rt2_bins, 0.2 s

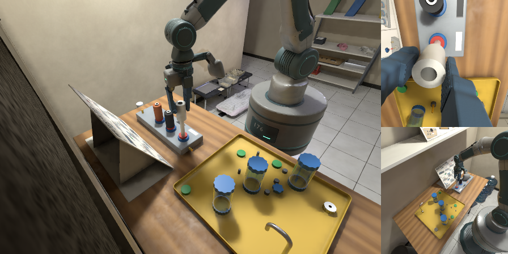R 517 -142 189, 0 0 -100, -97 26 0, 37. Base. Camera 857 328 569, -47 -61 -64, -77 63 -4

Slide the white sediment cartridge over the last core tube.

0 128 128 124 128 128 128 255 128 128 128
